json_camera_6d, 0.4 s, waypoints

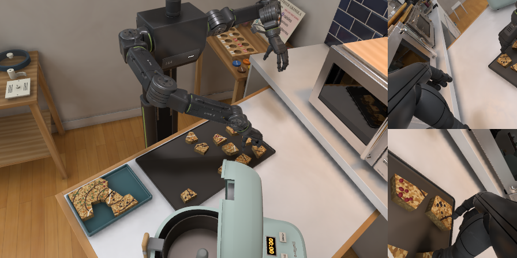R 245 77 1258, 0 83 55, 95 -17 25, 37, tips 13 5 105, 13 73 105, 5 36 62, -8 34 55, -17 33 50. L 342 -284 1288, -6 71 70, -53 -62 58, 81, tips 13 10 103, 18 -89 104, 3 -90 105, -11 -90 102, -24 -88 86. Base. Camera 991, 5 -70 -71
{"right": {"position": [0.245, 0.077, 1.258], "rotation": [-0.297, -0.527, 0.796, 0.955, -0.167, 0.246], "gripper": 0.037, "thumb": [0.013, 0.005, 0.105], "index": [0.013, 0.073, 0.105], "middle": [0.005, 0.036, 0.062], "ring": [-0.008, 0.034, 0.055], "little": [-0.017, 0.033, 0.050]}, "left": {"position": [0.342, -0.284, 1.288], "rotation": [-0.845, 0.343, -0.411, -0.533, -0.617, 0.579], "gripper": 0.081, "thumb": [0.013, 0.010, 0.103], "index": [0.018, -0.089, 0.104], "middle": [0.003, -0.090, 0.105], "ring": [-0.011, -0.090, 0.102], "little": [-0.024, -0.088, 0.086]}, "base": [0.000, 0.000, 0.000]}

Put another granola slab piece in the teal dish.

{"right": {"position": [0.291, 0.065, 1.282], "rotation": [-0.414, -0.501, 0.760, 0.909, -0.264, 0.321], "gripper": 0.037, "thumb": [0.013, 0.005, 0.105], "index": [0.013, 0.073, 0.105], "middle": [0.005, 0.037, 0.062], "ring": [-0.008, 0.033, 0.055], "little": [-0.018, 0.033, 0.050]}, "left": {"position": [0.342, -0.284, 1.288], "rotation": [-0.845, 0.342, -0.411, -0.532, -0.617, 0.579], "gripper": 0.081, "thumb": [0.013, 0.010, 0.103], "index": [0.018, -0.089, 0.104], "middle": [0.003, -0.090, 0.105], "ring": [-0.011, -0.090, 0.102], "little": [-0.024, -0.088, 0.086]}, "base": [0.000, 0.000, 0.000]}
